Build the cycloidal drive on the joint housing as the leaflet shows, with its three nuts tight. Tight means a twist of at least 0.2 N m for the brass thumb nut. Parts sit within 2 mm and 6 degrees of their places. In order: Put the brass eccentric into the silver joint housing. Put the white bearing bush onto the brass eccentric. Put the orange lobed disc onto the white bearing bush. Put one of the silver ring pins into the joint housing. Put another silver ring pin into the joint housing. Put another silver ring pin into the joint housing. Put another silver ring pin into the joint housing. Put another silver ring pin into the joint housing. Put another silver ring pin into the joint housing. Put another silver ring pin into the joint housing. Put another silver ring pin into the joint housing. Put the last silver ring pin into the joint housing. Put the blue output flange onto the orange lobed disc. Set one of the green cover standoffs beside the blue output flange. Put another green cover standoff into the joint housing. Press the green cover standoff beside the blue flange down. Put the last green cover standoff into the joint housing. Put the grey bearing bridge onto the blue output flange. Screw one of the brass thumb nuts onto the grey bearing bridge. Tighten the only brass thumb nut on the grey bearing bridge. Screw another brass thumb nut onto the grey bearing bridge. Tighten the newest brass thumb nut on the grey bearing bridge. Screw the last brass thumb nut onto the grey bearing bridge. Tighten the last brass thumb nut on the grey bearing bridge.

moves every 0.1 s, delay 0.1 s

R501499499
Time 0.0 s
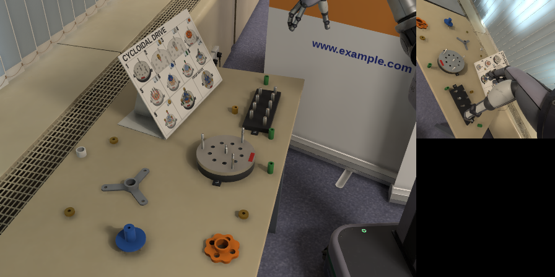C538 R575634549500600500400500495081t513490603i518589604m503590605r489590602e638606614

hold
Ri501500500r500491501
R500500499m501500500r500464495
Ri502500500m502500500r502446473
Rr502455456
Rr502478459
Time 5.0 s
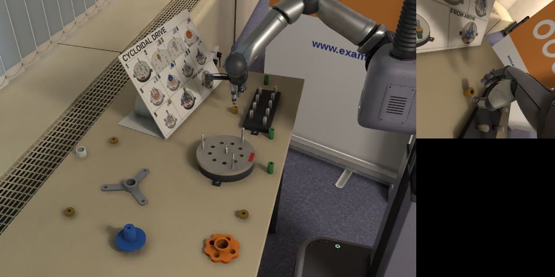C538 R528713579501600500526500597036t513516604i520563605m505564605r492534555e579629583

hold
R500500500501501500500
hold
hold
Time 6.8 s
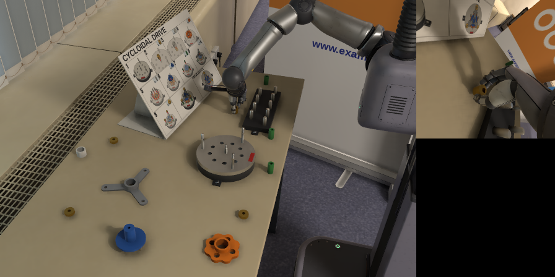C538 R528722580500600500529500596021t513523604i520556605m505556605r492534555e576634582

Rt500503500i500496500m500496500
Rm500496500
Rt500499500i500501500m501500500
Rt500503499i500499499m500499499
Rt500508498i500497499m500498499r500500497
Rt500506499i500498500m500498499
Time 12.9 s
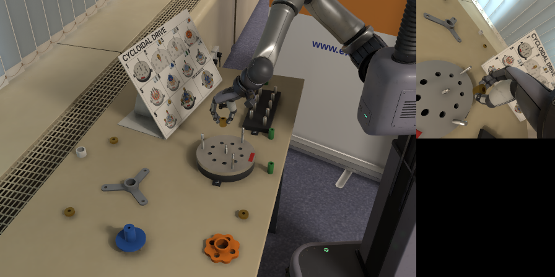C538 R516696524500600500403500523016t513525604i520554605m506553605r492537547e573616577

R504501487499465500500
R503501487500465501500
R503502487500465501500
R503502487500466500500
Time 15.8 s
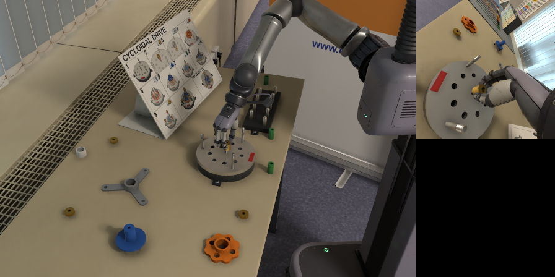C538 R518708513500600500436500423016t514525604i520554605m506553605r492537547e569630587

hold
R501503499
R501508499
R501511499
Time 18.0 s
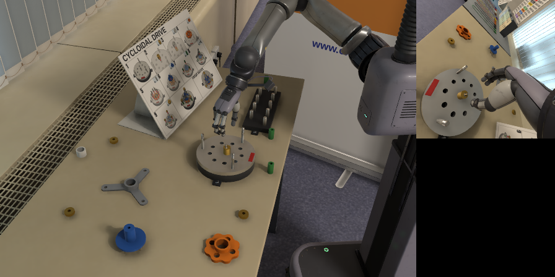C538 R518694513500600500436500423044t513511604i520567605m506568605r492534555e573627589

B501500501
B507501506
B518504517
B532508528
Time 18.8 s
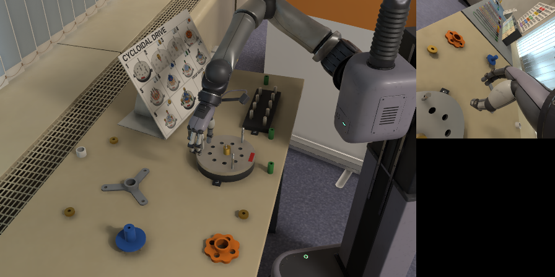C538 R496694485500600500449500414044t513511604i520567605m506568605r492534555e537627568

B558515553
B554514549
B547511543
B538509534
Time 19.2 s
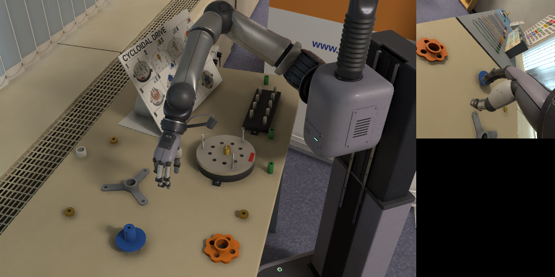C538 R478694454501600500463501407044t513511604i520567605m506568605r492534555e507627544

B526506523
B512503511
hold
hold
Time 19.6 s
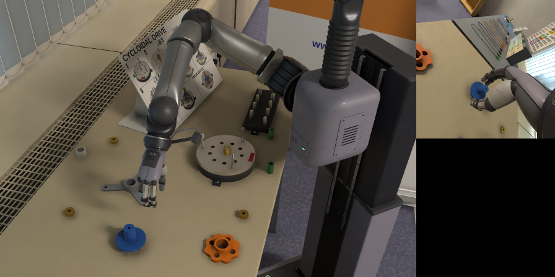C538 R475694446500600500467500406044t513511604i520567605m506568605r492534555e499626536

hold
hold
hold
hold
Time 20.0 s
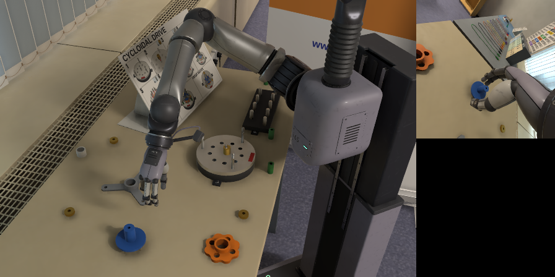C538 R474694446500600500467500406044t513511604i520567605m506568605r492534555e500627536

hold
R495501507500503500500
R487504514500507500500
R479506524500511500500
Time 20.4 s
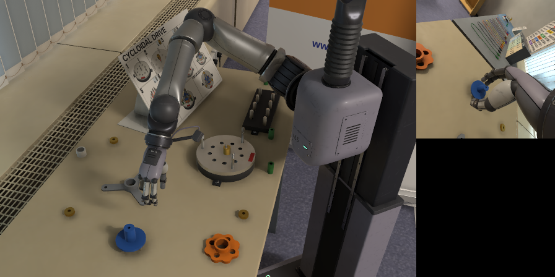C538 R473694448500600500463500407044t513511604i520567605m506568605r492534555e500627538

R473508532500514500500
R467509539500517501500
R463511543500519501500
R461511544501520501500
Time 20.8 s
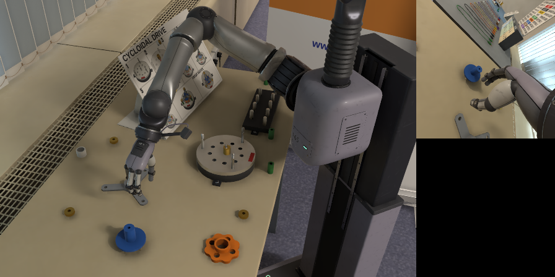C538 R461698461500600500446500416044t513511604i520567605m506568605r492534555e502629545

R460512545501520500500
R460511545501520500500
R460512546500521500500
R461511546500521501500
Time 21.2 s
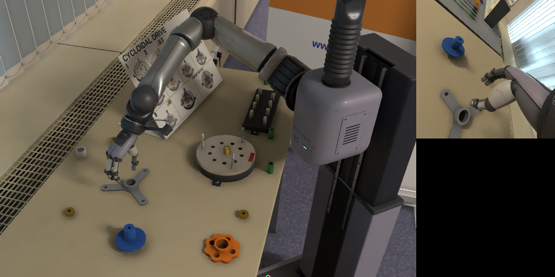C538 R447702477501600500427500432044t513511604i520567605m506568605r492534555e503632551

R461511545500520501500
R461511545501520501500
R460512545501520500500
R460512546500521500500
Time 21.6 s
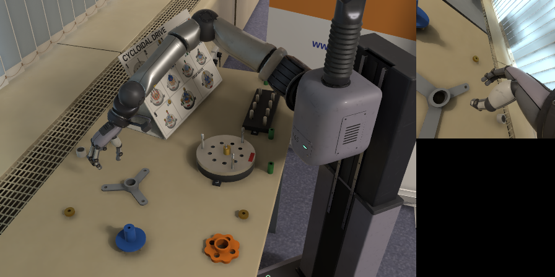C538 R430707496500600500410500455044t513511604i520567605m506568605r492534555e503635553

R460511545500521500500
R461511545500520501500
R463511543501519501500
R466510539501517501500
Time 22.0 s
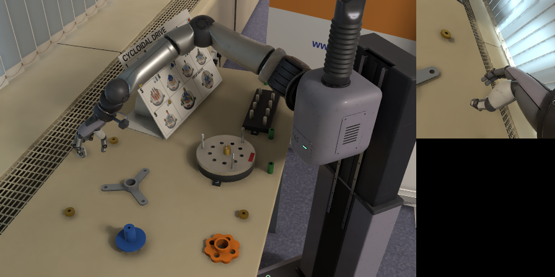C538 R418711510500600500403500476044t513511604i520567605m506568605r492534555e500640551

R471508534501515501500
R477506526500512501500
R483504520500510501500
R490502511
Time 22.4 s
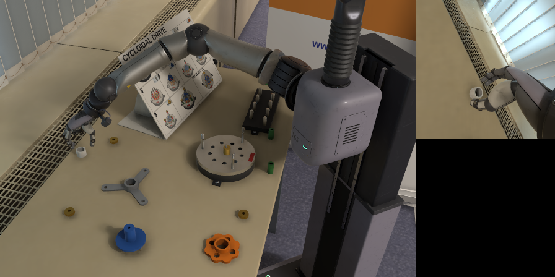C538 R408714521500600500400500492044t513511604i520567605m506568605r492534555e497644548

hold
hold
hold
R501506499
R500513499t500504500i500496500m500496500
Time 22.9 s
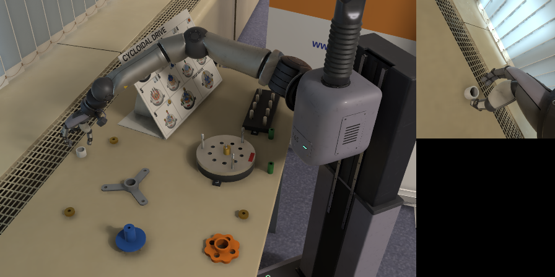C538 R407715522500600500400500495044t513511604i520567605m506568605r492534555e497645547

R500518499i500498500m500498500
R500517499t500509500i499496500m499496500r500500498
R501512499t500501500i500499500m500499500r500499500
Rt500506499i500496499m500496499r500500499
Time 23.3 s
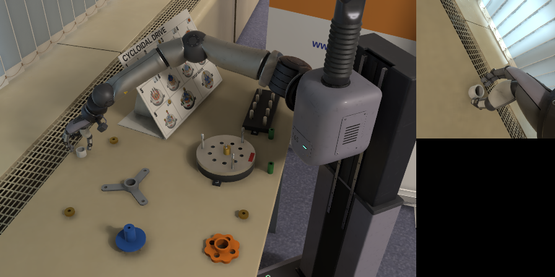C538 R406721522500600500400500494035t513516605i520564605m505564605r492534555e496648545

Rt499498500i500499500m500499500r500500501
hold
Rt500502501i500497501m500497501
Rt500504500i500496500m500496500
Rt500505500i500495500m500495500
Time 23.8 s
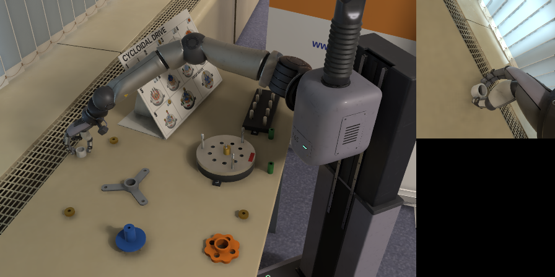C538 R407722522500600500400500494032t513517605i520561605m505562605r492534555e496648545

Rt500505500i500495500m500495500
Rt500505500i500495500m500495500
Rt500501500i500499500m500499500
Rt500506498i500498499m500498499r500500499
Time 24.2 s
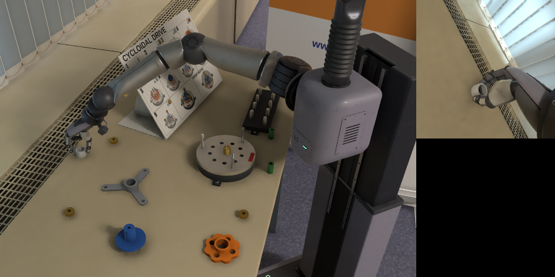C538 R407722522500600500400500494024t513520605i520557606m505557606r492534555e496648545

Rt501512497i499496499m500496498r500500498
Rt501516495i499494498m500494497
Rt501514496r500500497
R501498499t501514496i499492498m499492497
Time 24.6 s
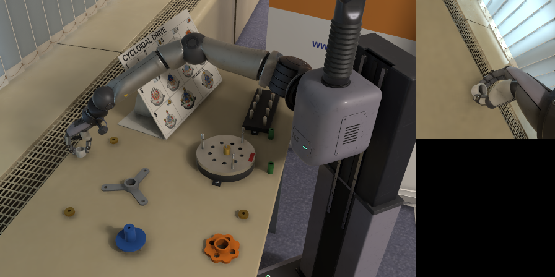C538 R407722522500600500400500494023t513522604i520557605m506558605r492534554e496648545

R502492499t501511497i499493498m499493498r500500498
R504484498500499500500t501509498i499495499m500494499r500500498
R512478495500497500500r500500498
R522476491500494499500r500500498
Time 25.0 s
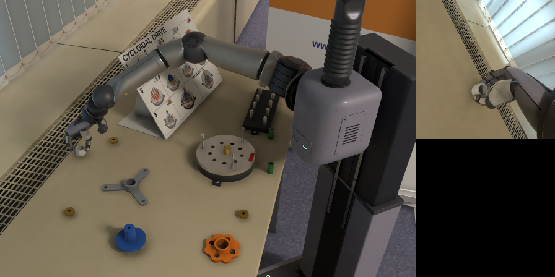C538 R407719522500600500400500494023t513522604i520557605m505557605r492534551e497646547

R534476486500491500500i500495499r500500498
R543476482500488500500e522476528
R549476479500486500500t501512497i500494499r500501498
R552476478500485499500t501513497m499493498
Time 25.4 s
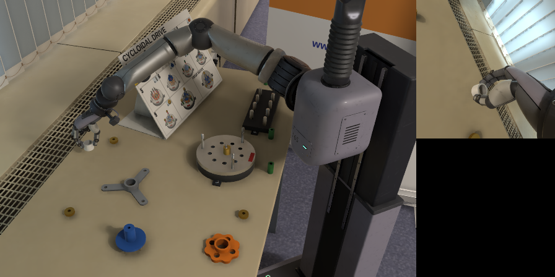C538 R419710517499600500402499482023t513522604i520557605m506557605r492534549e504637557

R553476478500485499500t501514496i499493498m499493497
R553477478501484499500r500501499
R552477478501485500500
R550478478500485499500r500501499
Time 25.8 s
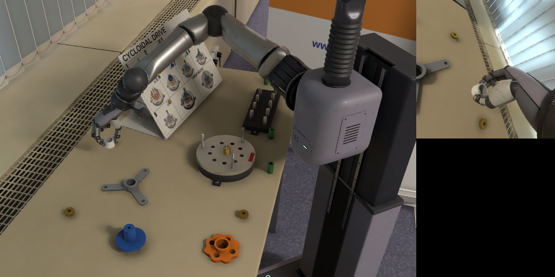C538 R437702509500600500407500464022t513522604i520556605m505557605r492535547e513636567

R545480480500487499500
R539483483500488499500
R531486487500491499500
R523489490500493499500
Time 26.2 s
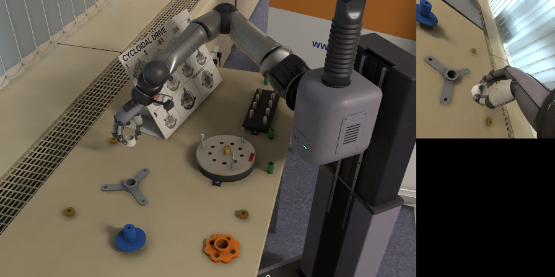C538 R454695502499600500414500449022t513522604i520556605m505557605r492536547e519638573

R514494494t501512497i499495499m500494498
R506497496500498500500t500510498i499496499m500495499
hold
hold
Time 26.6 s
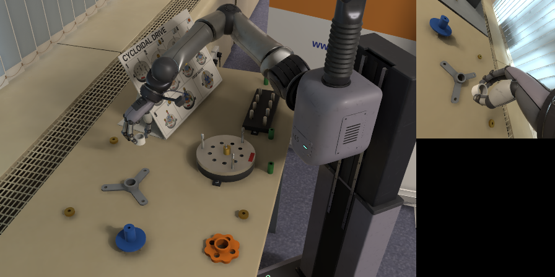C538 R457693501500600500416500446023t513522604i520557605m505557605r492536547e520639574

hold
hold
B499505494
B497513483
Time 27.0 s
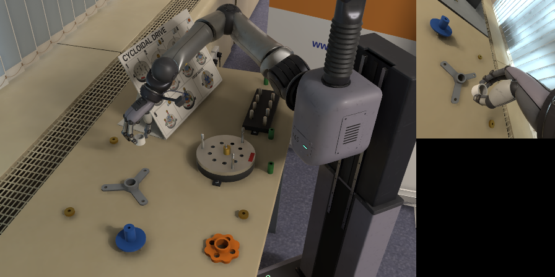C538 R457693501500600500416500446023t512522604i520557605m505557605r492536547e521639574

B494523470
B493531459
B492539448
B491546439
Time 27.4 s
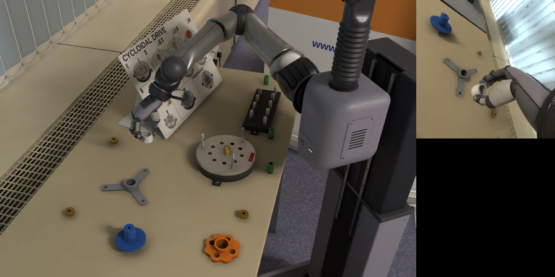C538 R466693505500600500411500455023t512522604i520557605m505557605r492536547e539639571

B490551433
B489554428
B489557425
B489558424
